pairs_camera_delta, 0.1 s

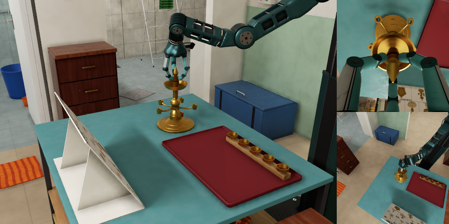R 30 -152 1460, 1 92 40, 13 39 -91, 26, tips 0 -22 152, 18 11 152, -18 10 151. Base. Camera 677, -1 -92 -40

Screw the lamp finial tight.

position x=+0 y=+1 z=+0 rotation rx=-0.4 ry=-26.5 rz=-11.7 grip=+4 thumb thumb_x=+0 thumb_y=-1 thumb_z=+0 index index_x=+1 index_y=+1 index_z=+0 middle middle_x=-2 middle_y=+1 middle_z=+0
